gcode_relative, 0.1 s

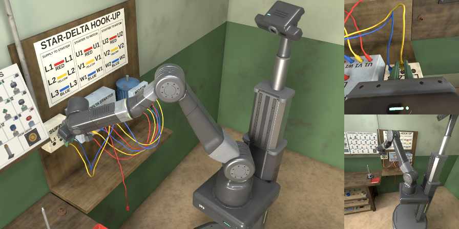R 440 -570 1022, 7 -44 -89, 99 15 0, 12. Base. Camera 939 465 1903, -60 -56 -57, -68 73 0

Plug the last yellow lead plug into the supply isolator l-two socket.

G91 G1 X-0.2 Y-1.6 Z-0.7 A0.0 B0.0 C0.0 S0.3
